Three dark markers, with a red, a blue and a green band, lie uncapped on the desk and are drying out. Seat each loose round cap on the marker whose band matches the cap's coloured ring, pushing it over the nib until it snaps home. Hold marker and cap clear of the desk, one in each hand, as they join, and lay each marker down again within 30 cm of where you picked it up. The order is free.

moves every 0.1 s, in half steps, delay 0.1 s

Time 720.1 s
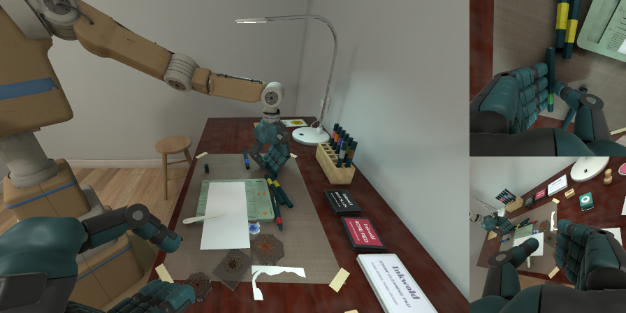C531 R473572291572556541502557418036t500467680i543529683m514529683r486529683l457529683e352533305 L531616426500600500405500469009t500524679i543489683m514489683r486489683l457489683e450533444

hold
hold
R495496503 L494498499t500491497i500504498m500505498r500504498l500505498
Lt500499500i500499500m500499500r500499500l500499500
Lt500501500
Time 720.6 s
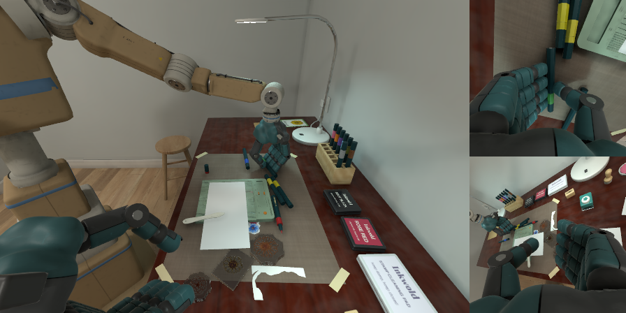C531 R473572291572556541502557418036t500467680i543529683m514529683r486529683l457529683e352533305 L531616426500600500405500469010t500525679i543489683m514489683r486489683l457489683e450533444

Lt500501500i500498500m500498500r500498500l500498500
Lt500502500i500498500m500498500r500498500l500498500
Lt500503500i500497500m500497500r500497500l500497500
Lt500510500i500489500m500489500r500489500l500488500
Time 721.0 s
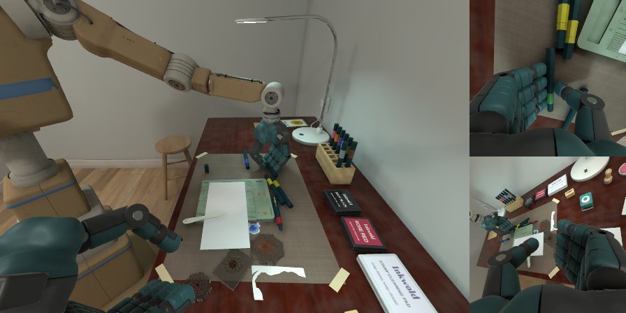C531 R473572291572556541502557418036t500467680i543529683m514529683r486529683l457529683e352533305 L531616426500600500405500469014t500526679i543487683m514487683r486487683l457487683e451533443

Lt500512501i500486500m500486500r500485500l500487500
Lt500513501i500483500m500483500r500489500
Lt500511502i500487501r500494501l500494501
Lt500504502i500496501m500497501
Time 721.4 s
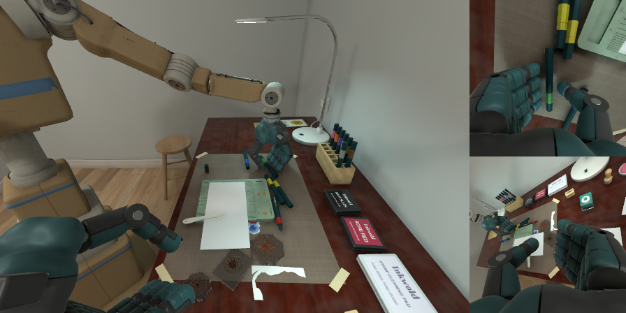C531 R473572291572556541502557418036t500467680i543529683m514529683r486529683l457529683e352533305 L531616426500600500405500469036t500535679i543473683m514473683r486473683l457473683e451533443

Lt500498501i500500501m500501500
L492498502i500502500m500502500
L492496502t500496500
L494492501t500496500
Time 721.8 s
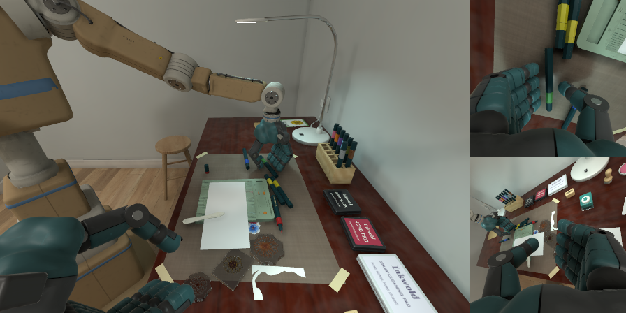C531 R473572291572556541502557418036t500467680i543529683m514529683r486529683l457529683e352533305 L531616426500600500405500469037t500536680i543472684m514472684r486472684l457472684e451532443

L494484501t500496500
R493488505502498502500 L495470497500500498500t500496499i500502499m500502499r500502499l500502499
R492478510502496502500 L496454493499502496500t500491498i500504499m500504499r500504499l500504499
R496468521502494502500 L500442480499506494500t500500501i500501500m500501500r500501500l500501500
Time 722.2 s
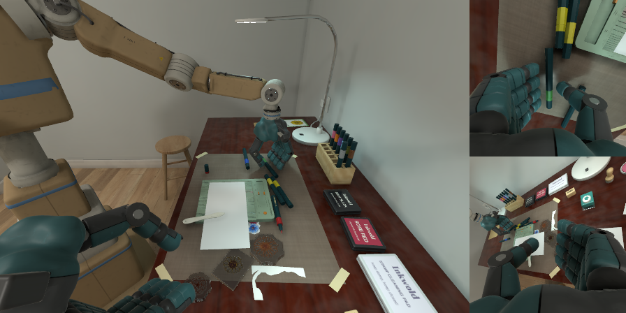C531 R473571291571557542502558419036t500467680i543529683m514529683r486529683l457529683e352532305 L531612425500600500405500469032t500532680i543473683m514473683r486473683l457473683e450532445

R504462540503490504500 L504438460500510490500t500496499i500501500m500501500r500501500l500501500
R510462551501488504500 L511438433499514486500t500502501i500498501m500498501r500498501l500498501
R512468553498490502500 L513442410497518482500
R509478545496492501500 L507452393496520480500
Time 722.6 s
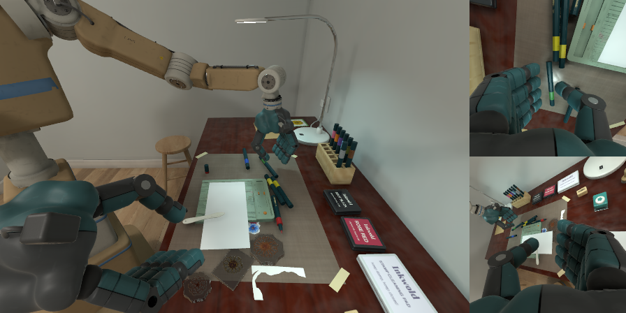C531 R476564301566558548507559419036t500467680i543529683m514529683r486529683l457529683e357527306 L534599411511599498403511480030t500529680i543474683m514474683r486474683l457474683e450532446

R504484530 L502460384496520478500i500499500m500499500r500499500l500499500
R497492515 L497470380496518478500
R493494507500498500500 L490480378494516479500
L482492379492514481500
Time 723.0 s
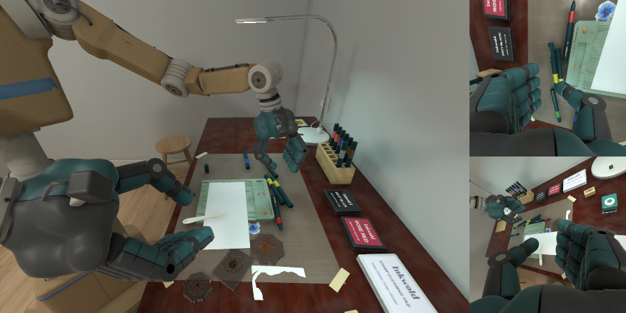C531 R478562305565559548508557419036t500467680i543529683m514529683r486529683l457529683e358527308 L535593388525597494403524492031t500530680i543473684m514473684r486473684l457473684e449536439

L477500382491514484500
L472504391491512487500
R493496505 L472504410492510489500
L477500433492508491500
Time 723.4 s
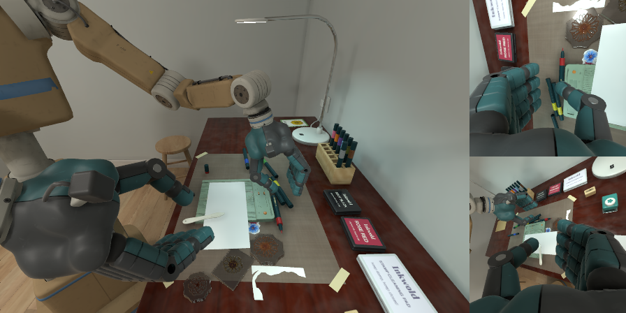C531 R478562305565559548509557419036t500467680i543529683m514529683r486529683l457529683e359526308 L531594362534593486406534499031t500530680i543473684m514473684r486473684l457473684e445543426

L482498459493504495500
L488496480
hold
hold
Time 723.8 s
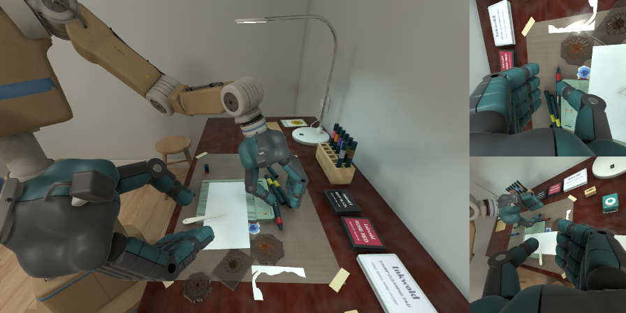C531 R478563305565559548509557419036t500467680i543529683m514529683r486529683l457529683e359526308 L528595354536591482407537501031t500530680i543473684m514473684r486473684l457473684e442546421

L496496501
hold
R492494502 L496494501
hold
R493492504e509488496 Le506500489
Re509496494 Le508506488
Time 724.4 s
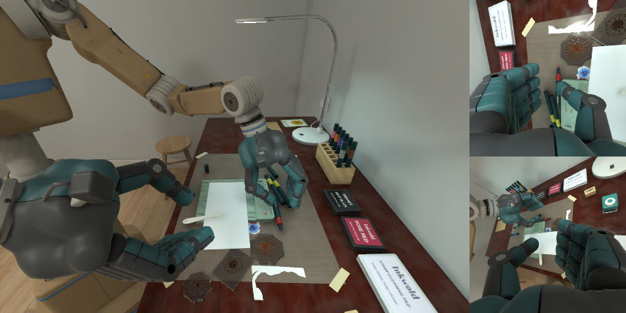C531 R478562305565559548509557418036t500467680i543529683m514529683r486529683l457529683e359527308 L528595354536591481407537501031t500530680i543473684m514473684r486473684l457473684e442546421

Re509500494 Le508508488
R495494503e509500494 L498492500e510510490
Re511504494 Le510512490
Re509508492 Le512516489
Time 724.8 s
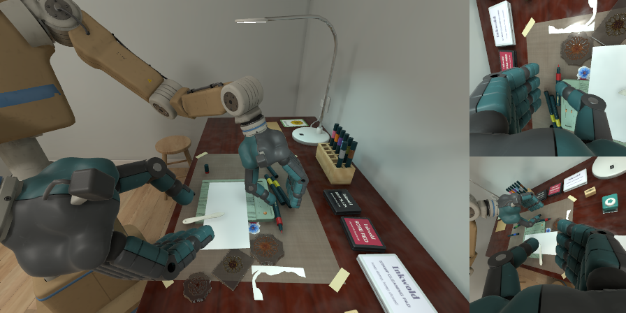C531 R478562305565559548509557418036t500467680i543529683m514529683r486529683l457529683e359532308 L528595354536591481407537501031t500530680i543473684m514473684r486473684l457473684e444550422

Re511510492 Le512516489
Re511510492 Le512518489
Re511512492 Le514520489
Re510516490 L496494501e515522491
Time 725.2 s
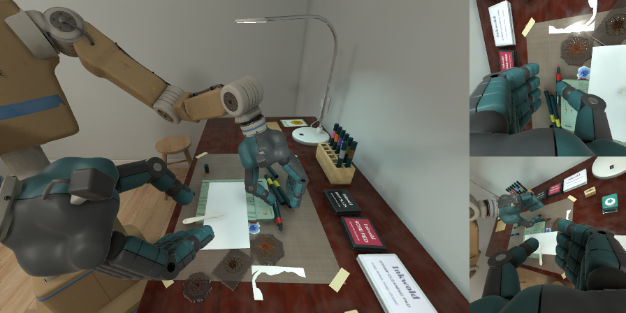C531 R478562305565559548509557418036t500467680i543529683m514529683r486529683l457529683e359536307 L528595354536591481407537501031t500530680i543473684m514473684r486473684l457473684e445554422

Re512516489 Le516522491
Re512516489 Le516522489
Re512516489 Le516522489
Re512516489 Le516522489
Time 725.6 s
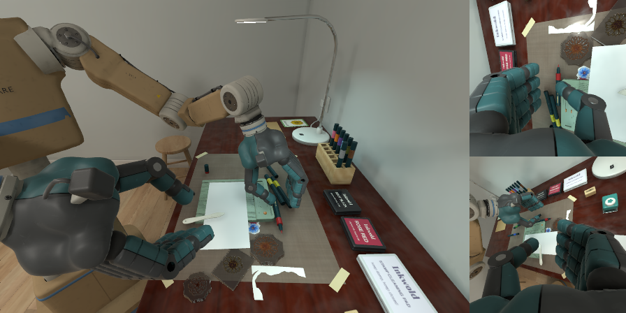C531 R478562305565559548509557418036t500467680i543529683m514529683r486529683l457529683e361544306 L528595354536591481407537501031t500530680i543473684m514473684r486473684l457473684e448560423

Re512514489 Le516522489
Re512514489 Le516520487
Re510512490 L496496503e514522489
Re512512489 Le514520489
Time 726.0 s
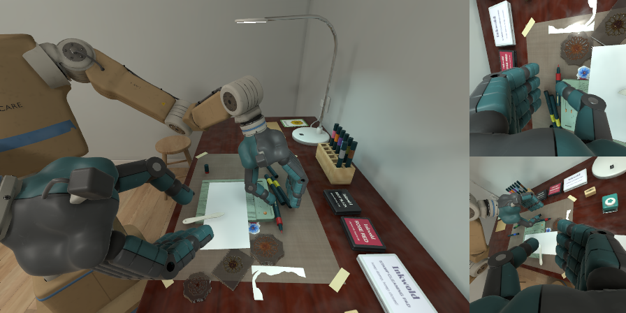C531 R478562305565559548509557418036t500467680i543529683m514529683r486529683l457529683e362552303 L528595354536591481407537501031t500530680i543473684m514473684r486473684l457473684e453567423

Re510510490 Le513520485
Re513508491 L498496500e511516486
Re509506492 Le511516486
Re509504492 Le509514486
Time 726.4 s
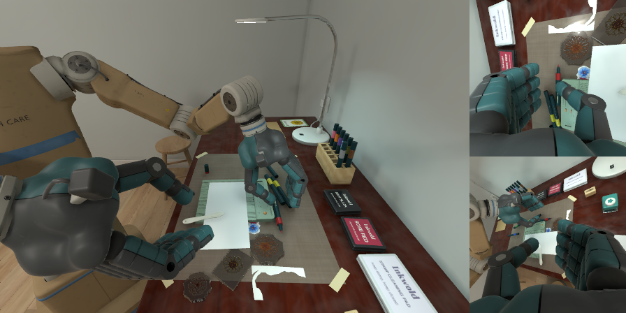C531 R478562305565559548509557418036t500467680i543529683m514529683r486529683l457529683e364556302 L528595354536591481407537501031t500530680i543473684m514473684r486473684l457473684e455570422

R495500503e507504495 L496498503e508512488
R496498503e507500496 Le506510487
Re508496498
hold
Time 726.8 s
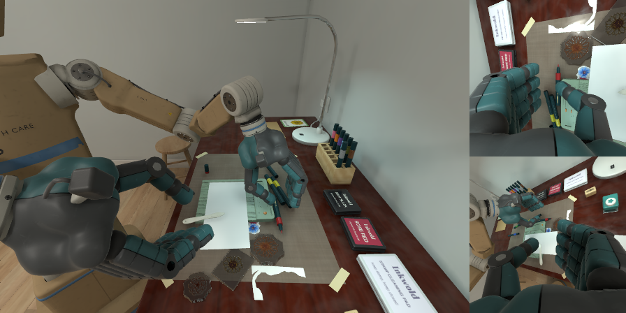C531 R478562305565559548509557418036t500467680i543529683m514529683r486529683l457529683e365559300 L528595354536591481407537501031t500530680i543473684m514473684r486473684l457473684e457573422

hold
R494498501
hold
hold
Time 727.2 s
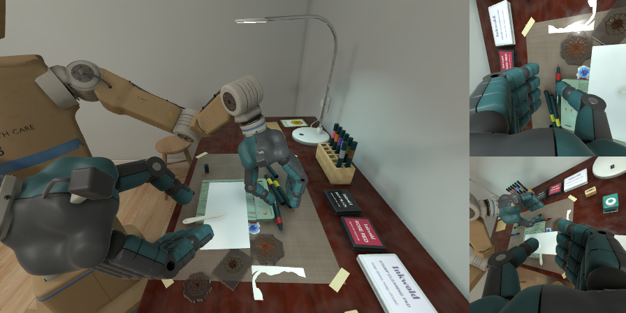C531 R477562305565559548509557418036t500467680i543529683m514529683r486529683l457529683e365559300 L528595354536591481407537501031t500530680i543473684m514473684r486473684l457473684e457573422

hold
hold
L504500501502500502500
L512506500504498507500
L520512496507494513500
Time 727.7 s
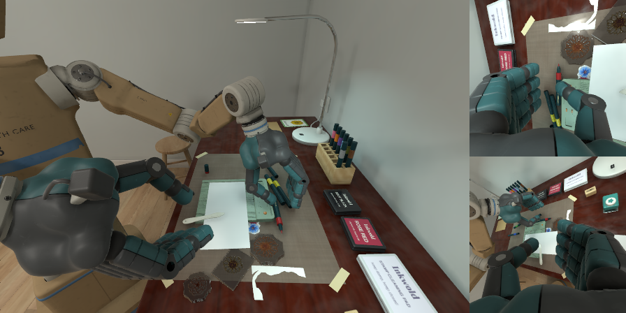C531 R477562305565559548509557418036t500467680i543529683m514529683r486529683l457529683e365559300 L530596354534593483406534501031t500530680i543473684m514473684r486473684l457473684e458572420

L522518496510492518500
L515524493513494526500
L502526491514496530500
L488522490514498528500
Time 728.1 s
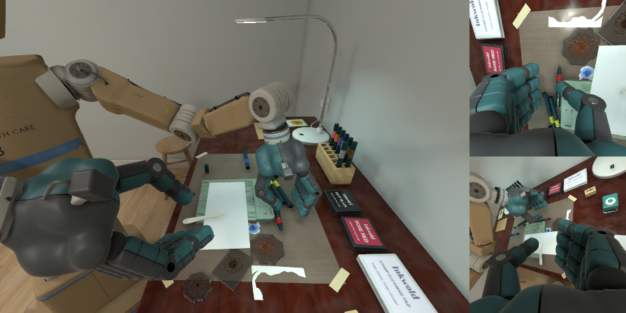C531 R478562305565559548509557418036t500467680i543529683m514529683r486529683l457529683e365560300 L534602353515599493401515498031t500530680i543473684m514473684r486473684l457473684e459562405

L476516492513500524500
L475510495509502516500
L477504498506502509500
L484498501503500504500
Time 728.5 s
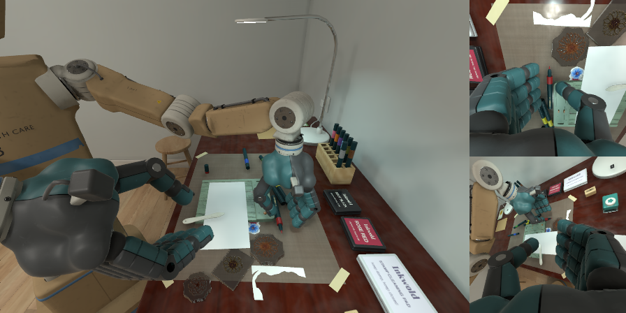C531 R477562305565559548509557418036t500467680i543529683m514529683r486529683l457529683e365560300 L530606351501600500400501500031t500530680i543473684m514473684r486473684l457473684e459554395

hold
hold
hold
L493506504t500499500i500501500m500501500r500501500l500501500
L493516504t500495498i500503499m500503499r500503499l500503499
